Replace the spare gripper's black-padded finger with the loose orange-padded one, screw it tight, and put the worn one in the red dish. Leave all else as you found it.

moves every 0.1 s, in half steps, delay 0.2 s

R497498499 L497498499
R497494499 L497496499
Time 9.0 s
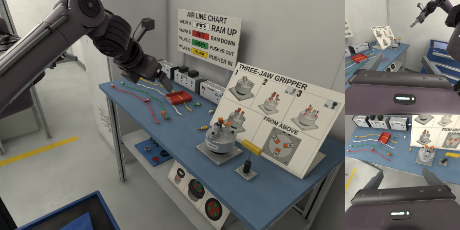C531 R484568407531573560583510445110e421546311 L383579489586507449449500414110e264593480

R497486499e500486500 L499486498e500486500
R499472498e500472500 L499472498e500470500
R499460498e500460500 L497460497e500460500
R497450497e503456501 L497450497e501458502
R497446497e504456500 L497448499e502458504
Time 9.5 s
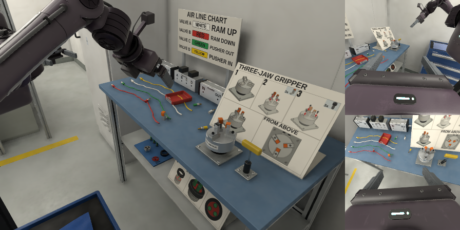C531 R484562407531573560583510445110e421541311 L383573489586507449449500414110e264587480

R497454499e503458501 L497454499e501460502
R498460501e502460499 L497458499e500462500
R497462499e500462500 L499462498e500462500
R499462498e500462500 L499462498e500462500
R499460498e500462500 L497462499e500462500
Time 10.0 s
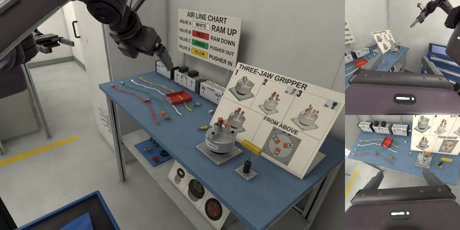C531 R484549407531573560583510445110e422529311 L383561489586507449449500414110e264576480

R497460499e500462500 L497462499e500462500
R497460499e500462500 L497460499e500462500
R497462499e500462500 L497460499e500462500
R497462499e500462500 L497462499e500462500
R497464499e500462500 L497464499e500462500
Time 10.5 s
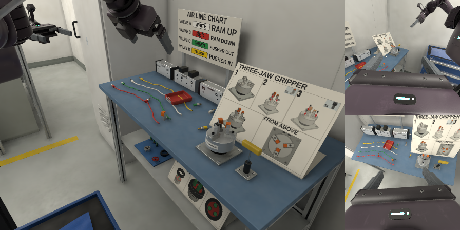C531 R484539407531573560583510445110e422518311 L383550489586507449449500414110e264565480

R497470499e497464499 L497472499e499462498
R498482496e496476500 L497484499e499472498
R498494496
hold
L499498498
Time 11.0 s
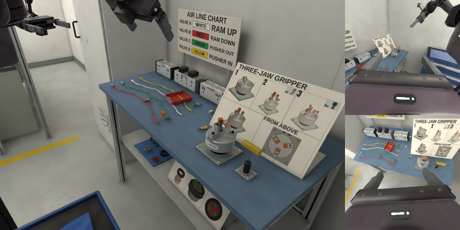C531 R484533407531573560583510445110e421511311 L383544489586507449449500414110e264558480

hold
R497498499
B501500498
B505499490
B511497480
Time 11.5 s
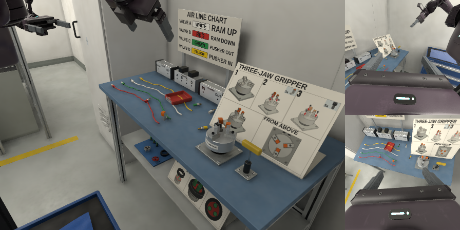C531 R484533407531573560583510445110e421511311 L384544489586507449449500414110e264558480

B517495469
B522493460
B527491451
B531490443
B534489436
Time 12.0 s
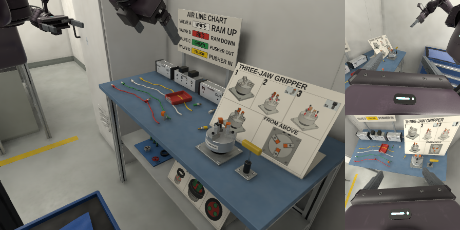C531 R492532396539573556575510435110e417511308 L402544490579507439438500421110e283558497

B537488431
B540487427
B541486423
B541486422
B541486422
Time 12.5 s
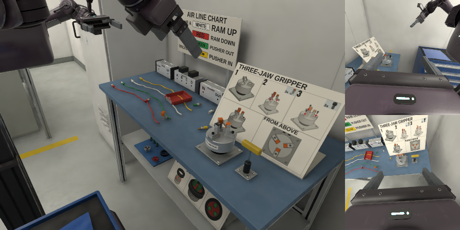C531 R502532373551573545557510419110e410511306 L438544486562507422421500438110e319558518

B541486424
B539486427
B537488432
B534489437
B530490444
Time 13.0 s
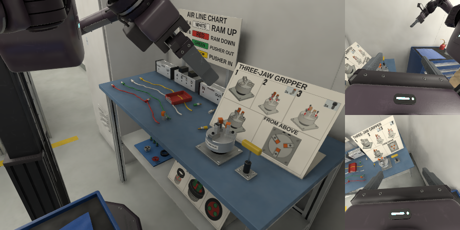C531 R508533339563573527529510405110e398511305 L482544466534507406406500466110e384558536

B525492452
B521494461
B516496471
B510497481
B504499491
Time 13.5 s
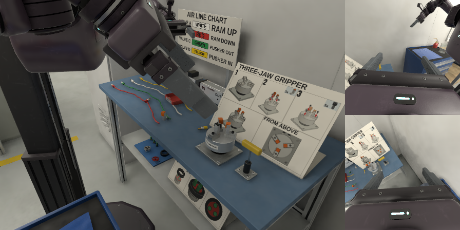C531 R506533321566573516512510401110e391512306 L503544450517507402402500483110e418558536

hold
hold
hold
hold
hold
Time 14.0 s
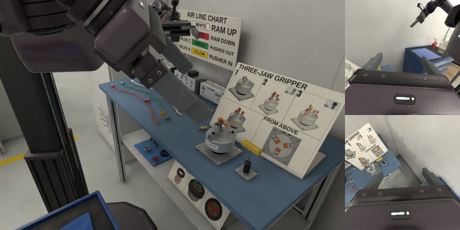C531 R505532320567573514511510401110e391511306 L503544449516507402401500484110e421558535

hold
hold
hold
hold
R507508510501504502500 L503516507503492503497
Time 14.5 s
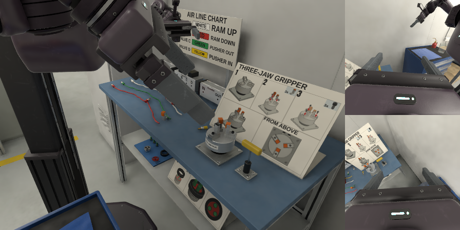C531 R506533320567573515511510401110e391511306 L504544449516507402401500484110e421558536

R518520520502508505500 L511536515510482507491
R533536534502512510500 L520564524519466513500
R545550546504518514500 L528586533525452517484
R551556554505522515500 L531598541529446520500
R553556555505522515500 L533602544530444522493
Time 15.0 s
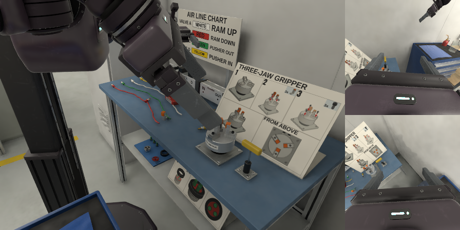C531 R513541327562578510500513401110e402507299 L509558454538522410408494460094e411558534

R554558557505522515500 L532604547530444522500e457514469
R552558558505524515497 L528604547530444522494
R551558560506524517500 L525600546530446522500
R546554558506522517494 L519588542526452519500
R534542546505516511500e608522515 L508558527516470512500
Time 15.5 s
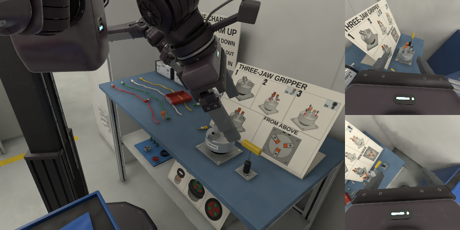C531 R528557342550587502476516404110e442507291 L517586466568554449442496418081e400561526

R521526532503512507500e566502514 L499526512506488504500e497512484
R512516523502510505500e549492517 L495510504503496501500
R512514523500510504500e551492516 L496508502503498501503
R515520524501508506500e550494519 L501508502502498499500
R524532535502512510495e562492527 L501510502
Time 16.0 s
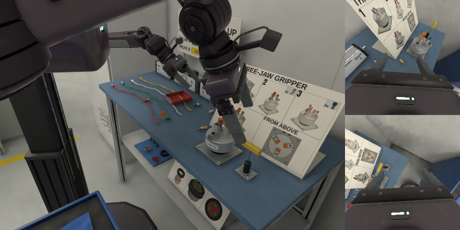C531 R535565351543590499463516408104e462508295 L519595470570561464455500411081e399564522

R538544551506518513500e586480545 L498506501
R544554564506522517489e599470561 L499502503500500500497
R542554569506524519500e599466574
R539554572506526519480e591468582
R536554571506528517500e583480588
